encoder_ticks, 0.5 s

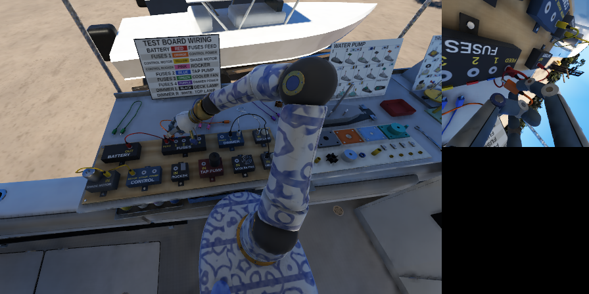R joints 23 32 47 114 47 29 -105, 493 291 107, 12 74 -66, 11 65 75, 19, tips 0 28 101, 12 3 143, -12 2 144. Torso joints 535. Base. Head -8 55. Camera 12 141 649, 57 -8 -82, -14 -99 0
2315,2417,2588,3341,2579,2373,856,19,0,28,101,12,3,143,-12,2,144,535,0,0,2048,1956,2672

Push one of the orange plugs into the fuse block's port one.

2348,2482,2623,3344,2598,2358,778,4,0,28,101,-9,2,132,10,1,132,535,0,0,2048,1956,2670
